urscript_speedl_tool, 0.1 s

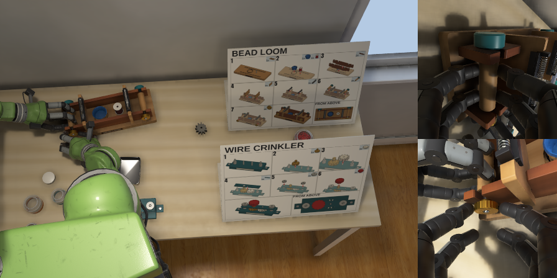R -435 1432 571, -55 64 54, 82 54 20, 29, tips 18 -23 146, 18 22 146, -18 19 145, -18 -19 145. L -453 1423 642, 74 65 18, 63 -76 15, 15, tips 19 16 145, 18 -15 145, -18 -15 145, -18 16 145. Base. Camera 1469, 0 93 37, 100 0 0

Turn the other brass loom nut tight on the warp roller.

speedl(in_tool([-0.014, 0.001, 0.002, -0.94, -0.05, -0.91]), a=5) # right
rq_move(196) # right
set_thumb([0.000, 0.000, 0.000]) # right
set_index([0.000, 0.000, 0.000]) # right
set_middle([0.000, 0.000, 0.000]) # right
set_ring([0.000, 0.000, 0.000]) # right
speedl(in_tool([0.000, 0.002, -0.006, 0.36, -0.02, -0.04]), a=5) # left
rq_move(254) # left
set_thumb([0.000, 0.000, 0.000]) # left
set_index([0.000, 0.000, 0.000]) # left
set_middle([0.000, 0.000, 0.000]) # left
set_ring([0.000, 0.000, 0.000]) # left
set_base([0.000, 0.000, 0.00])
